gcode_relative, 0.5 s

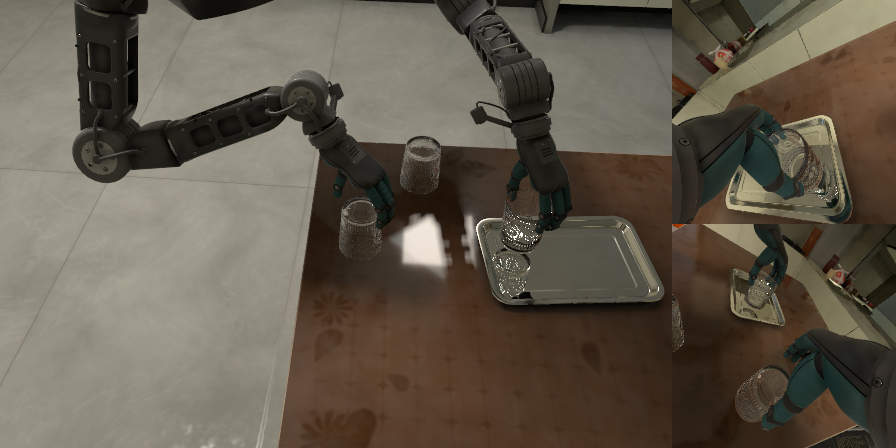R 389 -60 864, 1 0 -100, 97 24 1, 92, tips 15 -7 124, 21 100 125, 4 100 125, -13 101 121. L 593 151 860, 0 0 -100, -96 27 0, 71, tips 16 -2 124, 21 -89 126, 3 -88 125, -13 -82 122. Base. Camera 950 -602 1623, -53 45 -72, 65 76 0

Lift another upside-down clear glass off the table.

T1 G91 G1 X0.1 Y-0.3 Z-7.7 A0.0 B0.0 C0.0 S91.5
T2 G91 G1 X4.4 Y1.3 Z-4.0 A0.0 B0.0 C0.0 S56.6
